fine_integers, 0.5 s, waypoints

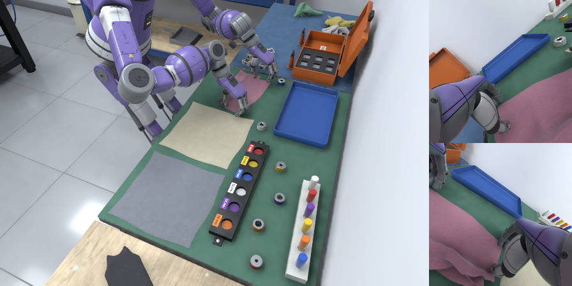R 455 -130 17, -7 -2 -100, 98 -17 -7, 40, tips 15 18 124, 20 73 125, 4 75 125, -12 76 122. L 501 76 32, 3 3 -100, -100 6 -3, 42, tips 15 -19 124, 21 -75 125, 4 -75 125, -13 -76 122. Base. Camera 723 -944 731, -27 63 -73, 92 39 0
45486,-12996,1661,-23833,-20003,1106,4037,1495,1837,12432,2047,7291,12485,405,7458,12534,-1244,7577,12172,50067,7580,3209,-21258,22472,19,4160,1490,-1870,12436,2104,-7524,12534,381,-7536,12513,-1272,-7618,12189,0,0,0

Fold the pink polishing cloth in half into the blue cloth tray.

47278,-13163,1565,-23247,-20684,1104,4281,1511,1824,12432,2152,7784,12604,402,7522,12554,-1247,7580,12170,50079,7591,3192,-21270,22469,20,4128,1509,-1865,12436,2091,-7548,12534,397,-7564,12518,-1275,-7601,12188,-4,-3,1
